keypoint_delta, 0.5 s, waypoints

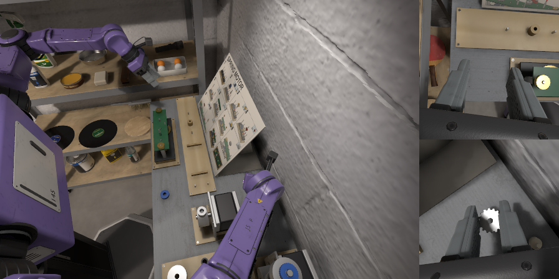R 152 642 314, 13 84 53, 97 0 -24, 26. L -241 532 738, 49 87 3, 6 0 -100, 46. Base. Camera 721, -1 79 61, 100 2 0

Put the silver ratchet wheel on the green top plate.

R445446512501500498493500503 L500500500 B500500500
